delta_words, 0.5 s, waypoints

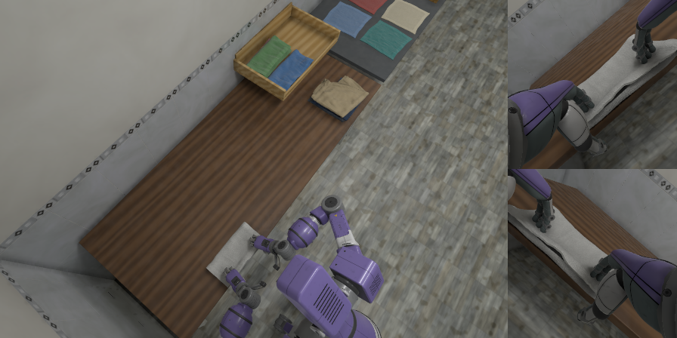R 60 1559 261, -5 100 3, -88 -6 47, 66, tips 15 6 125, 21 87 125, 4 88 125, -13 88 121. L -55 1560 119, -4 100 4, 67 5 -74, 67, tips 15 -6 124, 21 -88 126, 4 -88 125, -12 -88 122. Base. Camera 1583, 2 91 41, 100 -2 0

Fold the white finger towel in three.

R right 24 down 1 near 18 tipaway 1 tipleft 2 close 1t500500500i500500500m501499500r500500500 L right 26 down 2 near 20 tipaway 1 tipleft 1 close 1t500500500i500501500m500501500r500500500 B500500500
